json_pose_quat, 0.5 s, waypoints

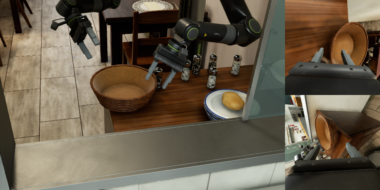R 601 142 122, -2 82 -57, 1 -57 -82, 90. L 513 421 84, 50 -13 -86, 64 -61 47, 59. Camera 1257 1207 750, -54 -63 -56, -77 64 3
{"right": {"position": [0.601, 0.142, 0.122], "rotation": [0.461, -0.887, -0.011, 0.005], "gripper": 0.090}, "left": {"position": [0.513, 0.421, 0.084], "rotation": [0.169, 0.873, 0.407, 0.209], "gripper": 0.059}}

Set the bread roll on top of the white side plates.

{"right": {"rotation": [0.461, -0.887, -0.012, 0.006]}, "left": {"position": [0.521, 0.416, 0.065], "rotation": [0.170, 0.873, 0.407, 0.209], "gripper": 0.022}}
